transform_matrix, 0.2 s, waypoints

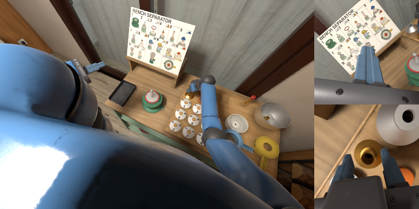R 643 26 87, 26 26 -93, 70 -72 0, 48. L 323 410 453, 92 -33 -21, -39 -63 -67, 0. Base. Camera 86 28 852, 40 20 -90, 45 -89 0
right matrix: 0.665 0.699 0.264 0.643 0.649 -0.715 0.258 0.026 0.369 0.000 -0.929 0.087; gripper: 0.048
left matrix: -0.090 -0.386 0.918 0.323 -0.702 -0.630 -0.334 0.410 0.707 -0.674 -0.214 0.453; gripper: 0.000
base: 0.000 0.000 0.000

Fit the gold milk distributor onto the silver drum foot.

right matrix: 0.664 0.699 0.265 0.644 0.650 -0.715 0.258 0.026 0.370 0.000 -0.929 0.080
